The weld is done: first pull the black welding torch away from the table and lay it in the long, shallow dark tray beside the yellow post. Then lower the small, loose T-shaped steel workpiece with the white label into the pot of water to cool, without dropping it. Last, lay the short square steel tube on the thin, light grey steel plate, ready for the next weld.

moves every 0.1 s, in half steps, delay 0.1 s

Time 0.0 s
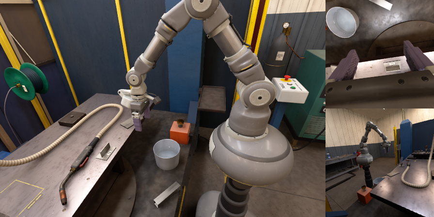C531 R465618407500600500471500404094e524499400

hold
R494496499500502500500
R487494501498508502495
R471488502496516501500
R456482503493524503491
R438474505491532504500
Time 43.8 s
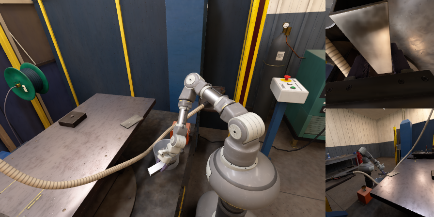C531 R477703425451587507549534420044e536588466

R455386568522504505500
R451384559520500502500e513376429
R448384552516496501500e517382422
R445388550510492500500e517392418
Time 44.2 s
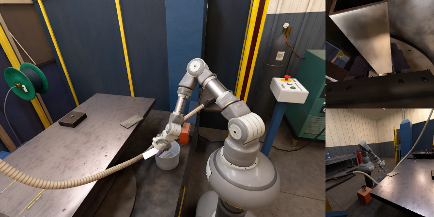C531 R470686435450585517547543423044e538566455

R443396549504490499500e514404415
R449414548500490500500e508428424
R457436540496492499500
R466454536496492499500
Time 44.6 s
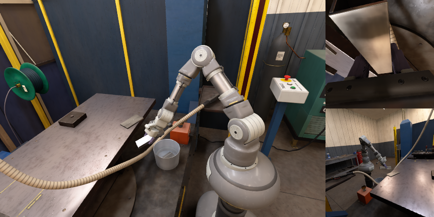C531 R460669445450585515552544427044e539551441

R470460535495494497500
R470462537494492499500
R464458537494494501500
R467462540494492499500
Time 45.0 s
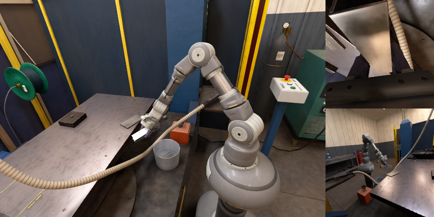C531 R454663451450586508556540428044e530546422

R471468543493494496500
R465468552489490496500
R453464570481488494500
R441462586473484492500
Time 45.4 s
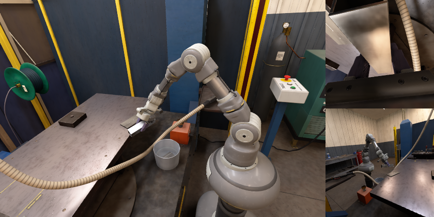C531 R448658458451587501561534428044e523549419

R437464597470482489500
R437470597470484489500
R440478592471486490500
R444488582475488493500
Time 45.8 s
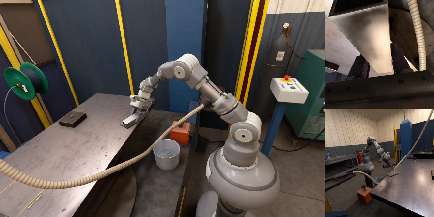C531 R436653476460589477571514431044e514568433

R451500567480490496500
R461510551486492497500
R473514531
R484512517496498501500
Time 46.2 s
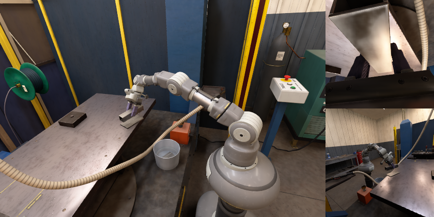C531 R430654486465587466575504433044e510594447

R492504507
hold
hold
hold
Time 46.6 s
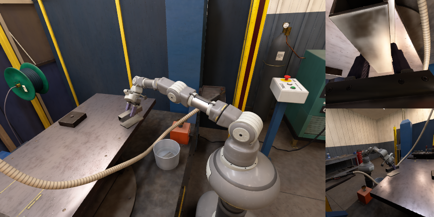C531 R428656487464586465575504434044e510599449

hold
R502504500
R502516500
R502530498
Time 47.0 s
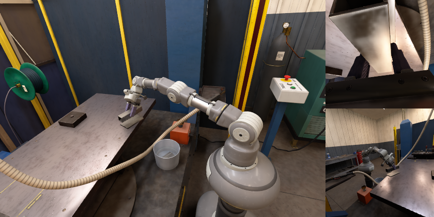C531 R428657487464586465575504434044e510599449

R500538498
R500536498
R502532500
R502522500
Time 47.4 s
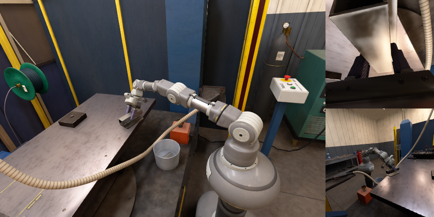C531 R428664487464586465575504434044e509602449

R502516500
hold
R502500500
hold
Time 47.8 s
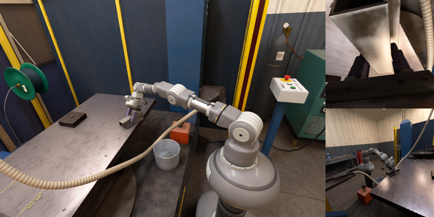C531 R428667487464586464575504434044e509603449

hold
R502500500500500500510
R502500500500500500509
hold
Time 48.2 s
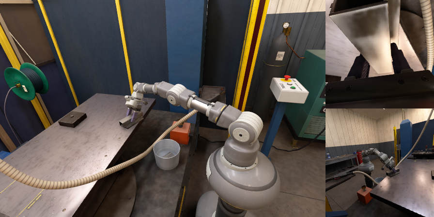C531 R428667487464586464575504434044e509604449

hold
hold
hold
R500500500500500500522
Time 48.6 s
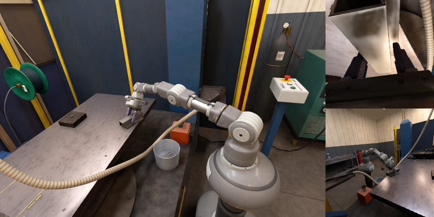C531 R428667487464586464575504434053e509604450

hold
hold
hold
R500498498
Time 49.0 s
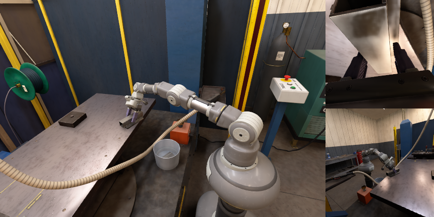C531 R428667487464586464575504434075e509604450

hold
hold
hold
hold
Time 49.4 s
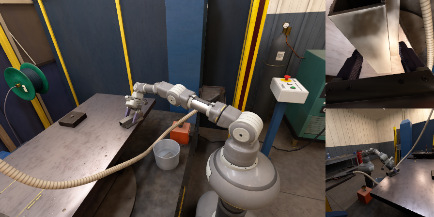C531 R428667487464586464575504434075e509603449

R504488503
R509474506502500500505
R521452508506500501500
R534434505512500502512e509388467
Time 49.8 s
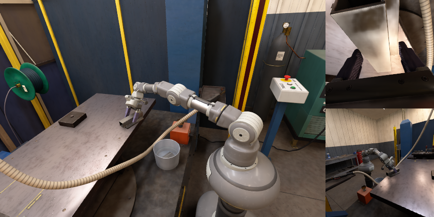C531 R429665488464586465575504434075e510599449

R550418494522502503500
R563410481532502505510
R572414468538504506500
R576424461542506507500
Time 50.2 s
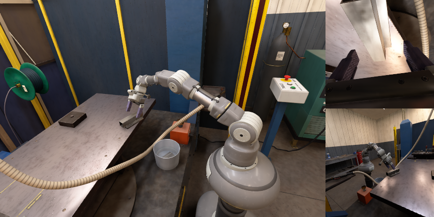C531 R437651486461589477574515434094e514569436

R575436456544508505500
R572442452544508505500
R570450449543508507500
R566456450542510507500
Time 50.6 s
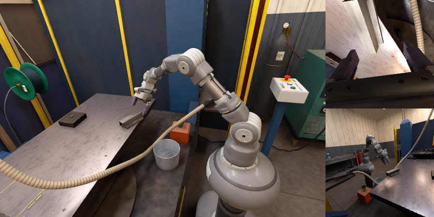C531 R451639478456590506569538438094e527546418

R557464455538510506500
R545468462530510504500
R532478472522508505500
R523486480516506503500
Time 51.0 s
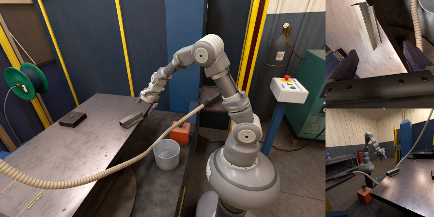C531 R460633471454585524564551443094e538536406

R515492487510504502500
R510494490508502502500
hold
R505498497
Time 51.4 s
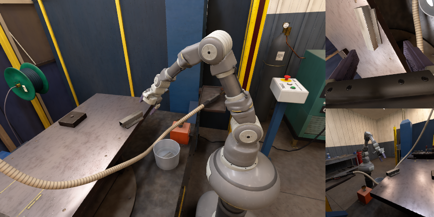C531 R462632468453582531562556445094e541534403

hold
hold
R500498500
hold
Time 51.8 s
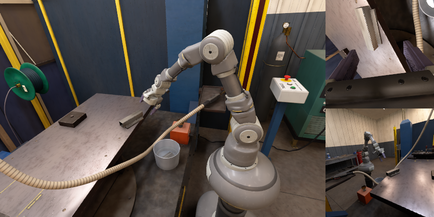C531 R463632468453582531562556445094e541534403

hold
hold
hold
hold
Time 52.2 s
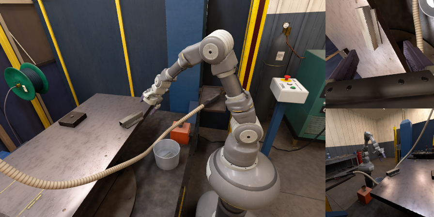C531 R463632468453582531562556445094e541534403

hold
hold
hold
hold
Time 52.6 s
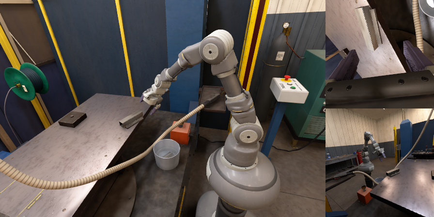C531 R463632468453582531562556445094e541534403

hold
hold
hold
hold
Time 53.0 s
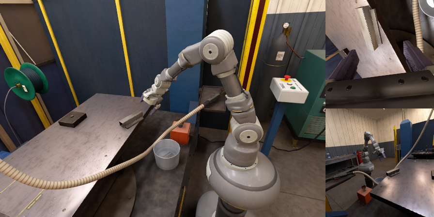C531 R463632468453582531562556445094e541534403

done
